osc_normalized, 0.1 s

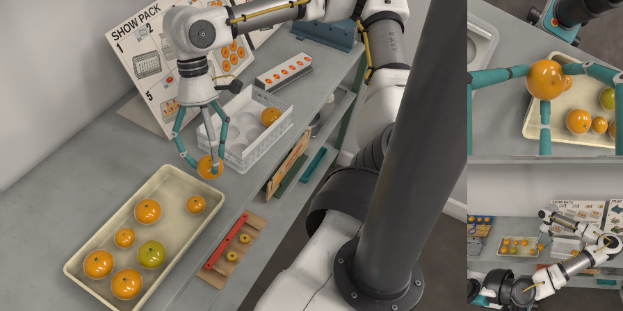R 398 -193 933, -35 22 -91, 6 98 21, 50, tips 0 -30 199, 27 16 199, -28 16 199. Base. Camera 15 230 1628, 39 -52 -76, -79 -61 1

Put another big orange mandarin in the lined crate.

[0.019, -0.154, 0.022, -0.010, -0.007, -0.149, 0.59, 0.000, 0.000, 0.000, 0.000, 0.000, 0.000, 0.000, 0.000, 0.000, 0.000, 0.000, 0.000]
